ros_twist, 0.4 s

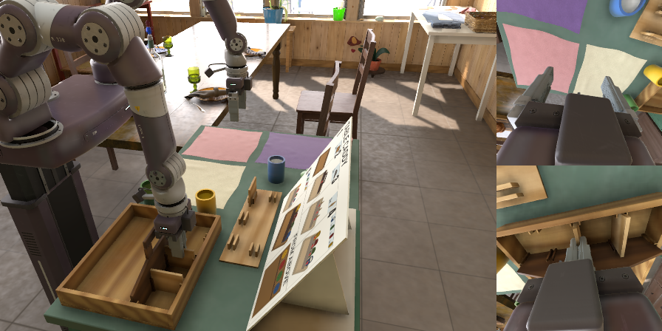R 386 -217 913, 0 0 -100, -4 -100 0, 5. L 409 300 1048, 0 0 -100, 0 -100 0, 94. Base. Camera 695 -816 1538, -19 83 -52, 98 21 -2

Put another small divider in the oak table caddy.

right_twist: {linear: {x: 0.002, y: 0.000, z: 0.000}, angular: {x: 0.00, y: 0.00, z: 0.00}}
right_gripper: {position: 0.023}
left_twist: {linear: {x: 0.000, y: 0.000, z: 0.000}, angular: {x: 0.00, y: 0.00, z: 0.00}}
left_gripper: {position: 0.094}
cmd_vel: {linear: {x: 0.000, y: 0.000}, angular: {z: 0.000}}
